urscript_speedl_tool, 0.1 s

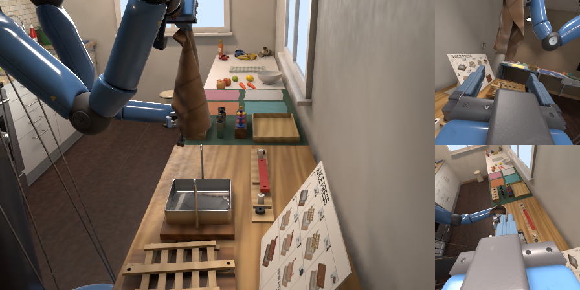R -80 104 1002, 18 43 88, 98 0 -20, 3. L -110 413 1152, 14 -24 -96, -99 0 -15, 94. Base. Camera 709, -1 40 92, 100 3 0

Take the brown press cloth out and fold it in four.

speedl(in_tool([0.051, -0.017, -0.027, 0.00, 0.00, 0.00]), a=5) # right
rq_move(255) # right
speedl(in_tool([-0.015, 0.016, 0.000, -0.01, 0.13, 0.05]), a=5) # left
rq_move(0) # left
set_base([0.000, 0.000, 0.00])
